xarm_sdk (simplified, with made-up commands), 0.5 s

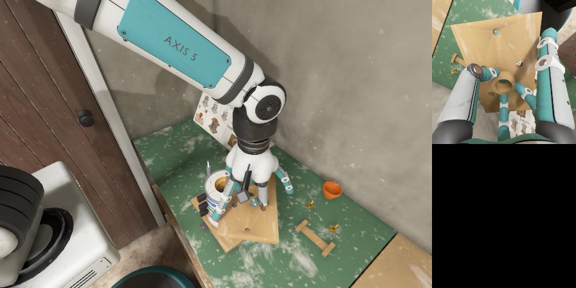R 452 -205 232, 0 0 -100, 42 91 0, 40, tips 0 -26 146, 96 -31 143, 16 22 147, -18 24 147, -90 -29 145. Base. Camera 207 -376 645, 50 56 -66, 71 -70 -6
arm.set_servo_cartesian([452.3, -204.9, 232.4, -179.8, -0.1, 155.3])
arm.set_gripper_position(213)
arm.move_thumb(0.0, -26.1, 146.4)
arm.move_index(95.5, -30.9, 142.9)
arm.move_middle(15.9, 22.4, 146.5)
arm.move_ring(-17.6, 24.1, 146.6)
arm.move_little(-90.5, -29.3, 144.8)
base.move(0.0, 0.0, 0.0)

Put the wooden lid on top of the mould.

arm.set_servo_cartesian([467.7, -113.6, 229.4, -180.0, -0.1, 195.6])
arm.set_gripper_position(134)
arm.move_thumb(0.0, -4.5, 134.5)
arm.move_index(100.5, -32.4, 139.0)
arm.move_middle(3.4, 6.2, 136.6)
arm.move_ring(-5.2, 6.3, 136.6)
arm.move_little(-90.1, -29.1, 145.0)
